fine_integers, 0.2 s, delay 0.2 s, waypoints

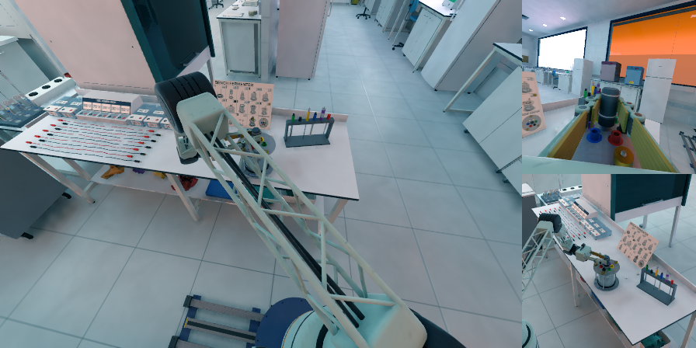R 806 394 233, 52 -85 2, -85 -52 -1, 40. Base. Camera 53 223 866, 62 11 -77, 18 -98 0
80633,39412,23309,15836,-8912,16188,4028,0,0,0

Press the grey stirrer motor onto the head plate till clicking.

80551,39378,22537,16028,-8976,15912,2480,2,39,3
